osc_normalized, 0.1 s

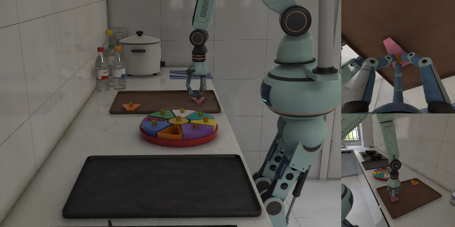R 373 -73 39, 1 0 -100, 50 -86 1, 16, tips 0 -14 147, 14 8 147, -15 9 147. Base. Camera 495 1697 514, 0 -95 -30, -100 0 -1

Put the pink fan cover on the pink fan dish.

[-0.002, 0.001, -0.007, 0.000, 0.000, 0.000, 0.91, 0.000, 0.014, 0.000, -0.019, -0.004, 0.001, 0.013, -0.013, 0.001, 0.000, 0.000, 0.000]
